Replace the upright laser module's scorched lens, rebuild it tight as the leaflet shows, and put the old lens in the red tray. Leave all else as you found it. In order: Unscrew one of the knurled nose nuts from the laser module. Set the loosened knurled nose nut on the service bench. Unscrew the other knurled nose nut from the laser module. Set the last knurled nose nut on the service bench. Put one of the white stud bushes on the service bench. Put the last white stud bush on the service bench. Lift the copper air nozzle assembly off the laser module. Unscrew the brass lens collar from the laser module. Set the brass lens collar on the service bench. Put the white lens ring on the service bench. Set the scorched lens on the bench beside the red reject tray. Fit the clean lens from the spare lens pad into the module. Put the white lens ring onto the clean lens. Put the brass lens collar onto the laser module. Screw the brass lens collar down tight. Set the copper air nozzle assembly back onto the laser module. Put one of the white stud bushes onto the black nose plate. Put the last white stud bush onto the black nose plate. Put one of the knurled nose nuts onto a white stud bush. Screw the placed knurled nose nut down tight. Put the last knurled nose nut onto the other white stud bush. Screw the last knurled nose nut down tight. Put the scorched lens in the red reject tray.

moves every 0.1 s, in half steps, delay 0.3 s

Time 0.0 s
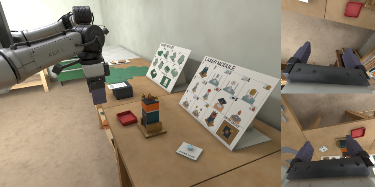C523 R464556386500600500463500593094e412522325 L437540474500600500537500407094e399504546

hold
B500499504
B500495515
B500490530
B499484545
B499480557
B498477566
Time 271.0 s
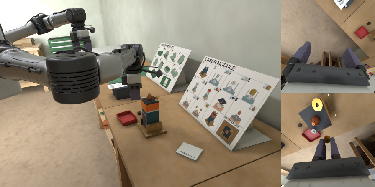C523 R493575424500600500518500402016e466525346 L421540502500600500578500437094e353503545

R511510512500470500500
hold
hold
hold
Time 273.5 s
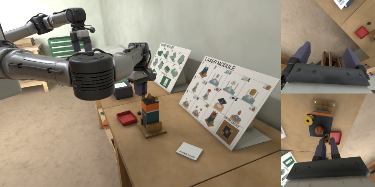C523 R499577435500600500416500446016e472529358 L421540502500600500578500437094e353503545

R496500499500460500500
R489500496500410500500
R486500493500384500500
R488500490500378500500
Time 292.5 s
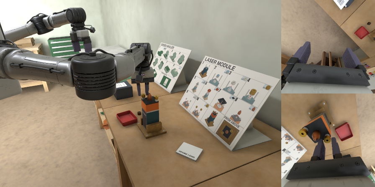C523 R500578436500600500401500488022e473529359 L421540502500600500578500437094e353503545

R491500488500380500500
R493500487500380500500
R497500486500378500500
R501500485500380500500
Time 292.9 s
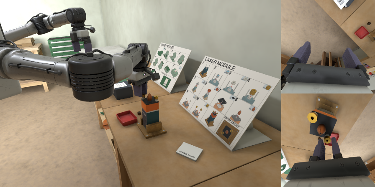C523 R498578434500600500444500417022e472529357 L421540502500600500578500437094e353503545

R503500487500392500500
R504500489500408500490
R503500493500440500500
R502500498500480500500
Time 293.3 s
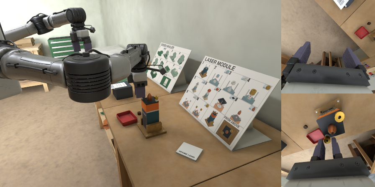C523 R497578431500600500527500404022e470528354 L421540502500600500578500437094e353503545

R499500504500540500500
R496500511500590500500
R497500515500616500500e506498511
R499500515500620500493e509498512
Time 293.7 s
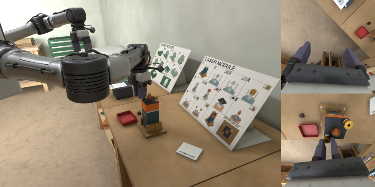C523 R498578430500600500555500417017e470528353 L421540502500600500578500437094e353503545

R503500516500622500500e507502513
R507500515500622500504e506506511
R509500512500620500500e507502513
R510500510500618500500
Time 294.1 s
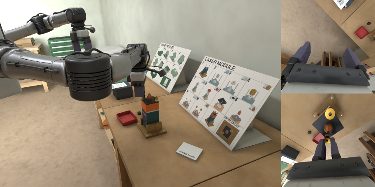C523 R497578433500600500476500403016e471528355 L421540502500600500578500437094e353503545

R512500508500608500500
R511500504500592500510
R509500502500560500505
R502500502500522500500
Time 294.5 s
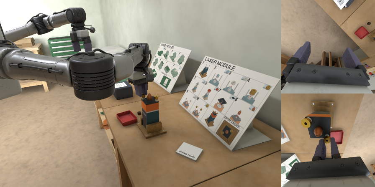C523 R499578435500600500416500446016e472529358 L421540502500600500578500437094e353503545

R496500499500460500500
R489500496500408500500
R486500493500384500500
R488500490500380500500
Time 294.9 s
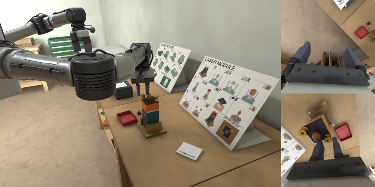C523 R500578436500600500401500486022e473529359 L421540502500600500578500437094e353503545

R491500488500380500500
R493500485500378500500
R497500484500378500500
R501500485502382500500
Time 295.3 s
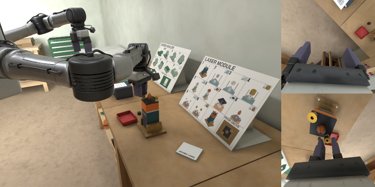C523 R498578434500600500444500417021e472529357 L421540502500600500578500437094e353503545

R503500487502392500500
R504500489500408500490
R503500493498440500500
R502500498500480500500
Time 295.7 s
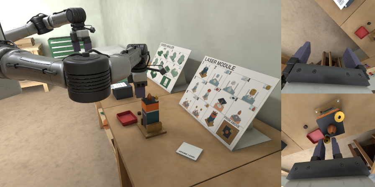C523 R497578431500600500526500404021e470528354 L421540502500600500578500437094e353503545

R499500504500538500500
R496500511500590500500e506498509
R497500515500616500493e508498510
R499500516500622500500e507500513
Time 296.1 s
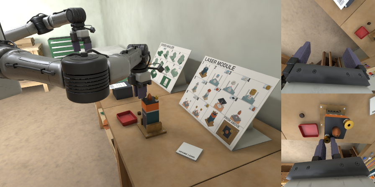C523 R498578430500600500555500417017e470528353 L421540502500600500578500437094e353503545

R503500516500622500500
R507500515500620500500
R511500512500620500500
R512500510500618500500
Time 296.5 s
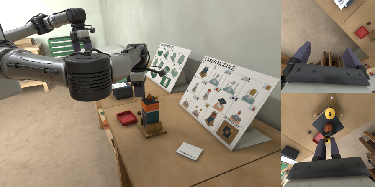C523 R497578433500600500476500403017e471528355 L421540501500600500578500437094e353503545

R512500508500610500500
R511500504500592500510
R509500502500560500505
R504500501500520500500
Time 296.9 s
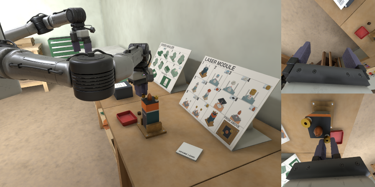C523 R499578435500600500411500455017e472529358 L421540502500600500578500437094e353503545

R496500499500460500500
R489500496500408500500
R486500493500384500500
R488500490500380500500
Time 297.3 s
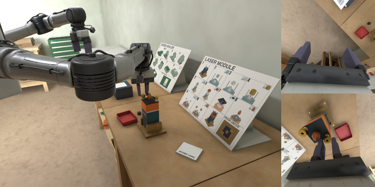C523 R500578436500600500401500485022e473530359 L421540501500600500578500437094e353503545

R491498488500378500500
R493500485500378500500
R497500484500380500500
R501500485500382500500
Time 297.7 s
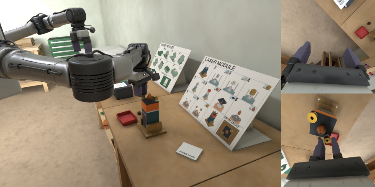C523 R498578434500600500444500417022e472529357 L421540502500600500578500437094e353503545

R503500487500392500500
R504500491500406500490
R503500493500440500500
R502500498500472500500
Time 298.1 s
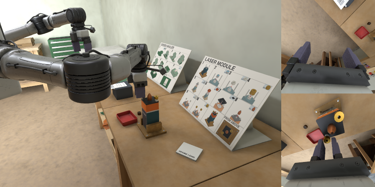C523 R497578431500600500526500404022e470529354 L421540502500600500578500437094e353503545

R500500500500490500500
R500500500
hold
hold
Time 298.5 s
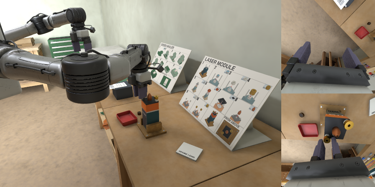C523 R498578430500600500560500420018e470528353 L421540502500600500578500437094e353503545

R500500500500500500493
R500500500500500500504
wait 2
R497500505500550500500
R496500511500598500500
R497500515500620500500
R499500515500620500500
R503500516500620500500
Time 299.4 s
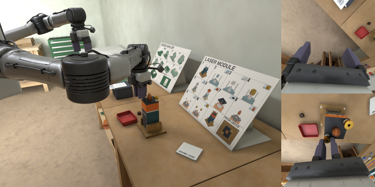C523 R498578430500600500550500413016e470528353 L421540502500600500578500437094e353503545

R507500515500622500500
R509500512500622500500
R510500510500618498500
R512500508500608498500
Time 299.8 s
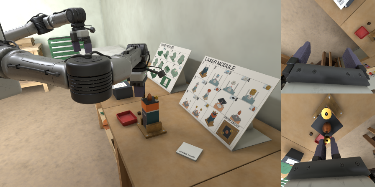C523 R497578433500600500466500406016e471530356 L421540502500600500578500437094e353503545

R511500506502592500510
R509500502502560500505
R504500501500520500500
R496500499500460500500e499494496
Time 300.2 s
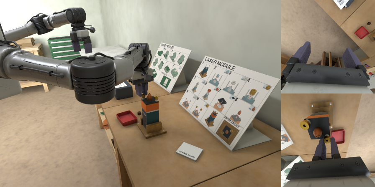C523 R499578435500600499407500463016e472532358 L421540502500600500578500437094e353503545

R489500496500408500500
R488500492500384500500
R488500490500380500500
R491500488500380500500
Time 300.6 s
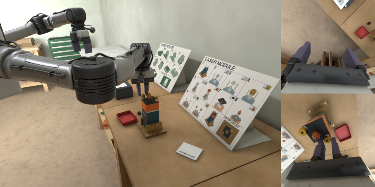C523 R500578436500600500401500485021e473531359 L421540501500600500578500437094e353503545

R493500485500378500500
R497500484500378500500
R499500486500380500500
R503500487500392500500
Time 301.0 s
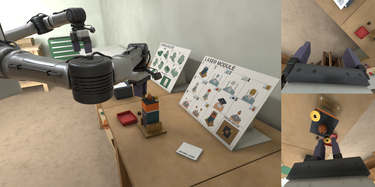C523 R498578434500600500453500412021e471530356 L421540502500600500578500437094e353503545

R504500489500408500490
R503500493500440500500
R502500500500480500500
R499500506500540500500
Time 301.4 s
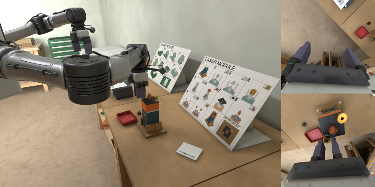C523 R497578431500600500535500406021e470529354 L421540502500600500578500437094e353503545

R496500511500590500500
R497500515500616500500e508498510
R501500516500622500493
R503500516500622500500
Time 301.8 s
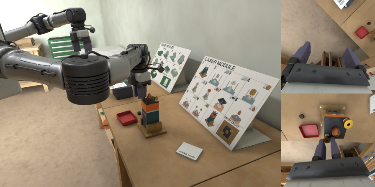C523 R497578430500600500549500413017e470529353 L421540501500600500578500437094e353503545

R507500515500622500504
R511500512500622500500
R512500510500618500500
R512500508500608500500
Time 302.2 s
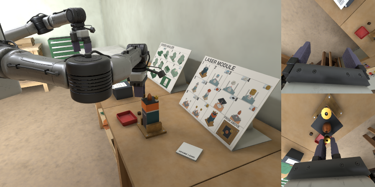C523 R497578433500600500466500406017e471530356 L421540502500600500578500437094e353503545

R511500504500592500510
R509500502500560500505
R502500502500520500500
R496500499500460500500
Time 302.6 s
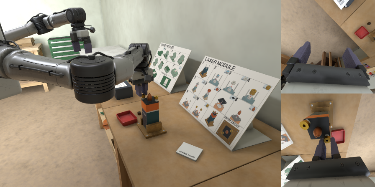C523 R499578435500600500407500463017e472531358 L421540502500600500578500437094e353503545

R489500496500408500500
R486500493500384500500
R488500490500380500500
R491500488500380500500
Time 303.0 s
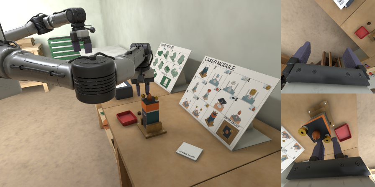C523 R500578436500600500401500485027e472531359 L421540502500600500578500437094e353503545

R495500485500378500500
R497500484500378500500
R499500486500382500500
R501500487500392500500
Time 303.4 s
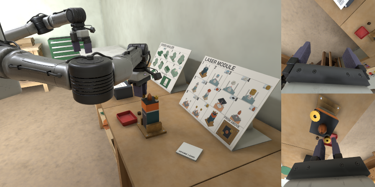C523 R498578434500600500453500412022e471531356 L421540502500600500578500437094e353503545

R504500489500408500487
R505500493500440500500
R502500498500478500500
R497500507500538500500
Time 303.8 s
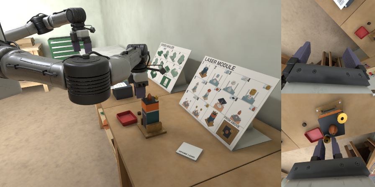C523 R497578431500600500535500406022e470529354 L421540502500600500578500437094e353503545

R496500511500592500500e506498507
R497500515500618500500e506500511
R499500516500622500500e506502511
R503500516500620500500
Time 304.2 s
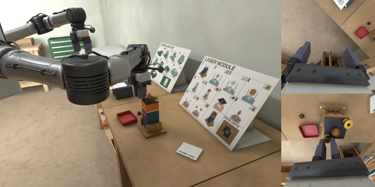C523 R498578430500600500549500413016e470529353 L421540502500600500578500437094e353503545

R507500513500620500500
R509500512500622500500
R512500510500620498500
R512500508500608498500
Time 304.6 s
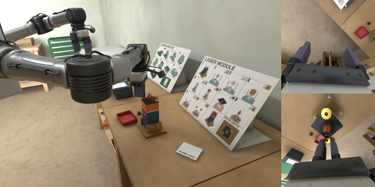C523 R497578433500600500466500406016e471530356 L421540501500600500578500437094e353503545

R511500504500592500510
R509500502500560500506
R504500501500530500500
hold
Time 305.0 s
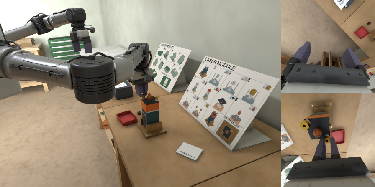C523 R499578435500600500407500463016e472531358 L421540502500600500578500437094e353503545

hold
hold
hold
hold
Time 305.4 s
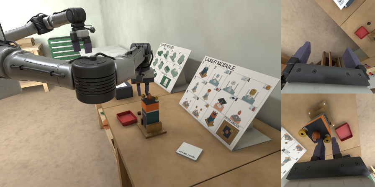C523 R500578436500600500400500491022e473532359 L421540502500600500578500437094e353503545

R493500497500452500500
R489500496500404500500
R486500493500382500500
R488500490500378500500
R491498488500378500500
R495500487500380500500
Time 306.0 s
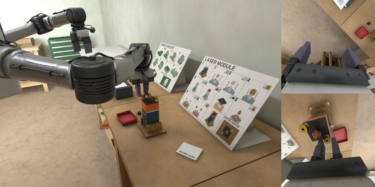C523 R499578435500600500409500459022e472531358 L421540502500600500578500437094e353503545

R497500486500380500500
R499500486500380500500
R503500487500390500500
R504500489500408502487
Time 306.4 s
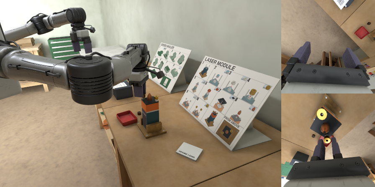C523 R497578433500600500474500404022e471530355 L421540502500600500578500437094e353503545

R503500493500442502500
R502500498500480500500
R499500504500540500500
R496500511500590500500e506498507
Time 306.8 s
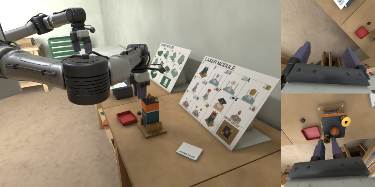C523 R498578430500600500550500413022e470529353 L421540501500600500578500437094e353503545

R497500515500616500500e506500511
R499500515500622500500e507502513
R501500514500622500500e507504513
R505500515500622500500
